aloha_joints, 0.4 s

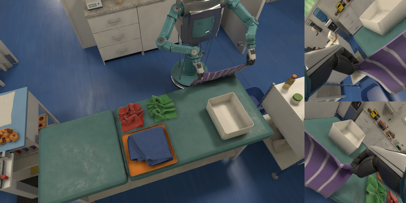R joints 68 44 -70 103 38 -71 58, 568 -205 890, 1 0 -100, 100 1 1, 1, tips 14 41 123, 21 56 125, 3 58 126. L joints 49 38 -41 101 31 -79 40, 574 237 889, 0 0 -100, -100 0 0, 0, tips 15 -45 123, 21 -52 126, 4 -51 124. Torso joints 290. Base. Camera 1551 -802 2253, -54 10 -84, 28 96 -7
[0.858, 0.668, -0.718, 1.769, 0.548, -1.378, 0.699, 0.00, 0.015, -0.045, 0.123, 0.021, -0.052, 0.126, 0.004, -0.051, 0.124, 1.188, 0.773, -1.218, 1.797, 0.666, -1.248, 1.017, 0.01, 0.014, 0.041, 0.123, 0.021, 0.056, 0.125, 0.003, 0.058, 0.126, 0.290, 0.000, 0.000, 0.000]

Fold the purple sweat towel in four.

[0.925, 0.562, -0.740, 1.499, 0.513, -1.221, 0.605, 0.00, 0.019, -0.070, 0.109, 0.020, -0.032, 0.115, 0.005, -0.044, 0.120, 1.191, 0.664, -1.216, 1.551, 0.642, -1.117, 0.928, 0.00, 0.019, 0.068, 0.110, 0.020, 0.036, 0.115, 0.004, 0.046, 0.120, 0.290, 0.000, 0.000, 0.000]
